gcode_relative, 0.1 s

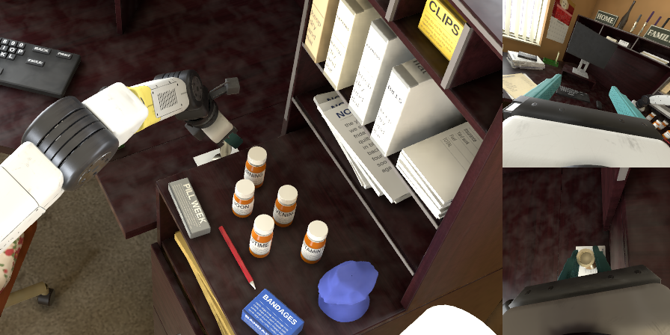R 386 -885 829, 10 -50 -86, -98 -19 0, 31. L 549 -82 1130, 62 -78 -8, -75 -62 22, 110. Camera -506 -354 2148, 49 -33 -81, -46 -89 8

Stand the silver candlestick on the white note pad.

T1 G91 G1 X0.0 Y0.6 Z-1.2 A0.0 B0.0 C0.0 S48.3
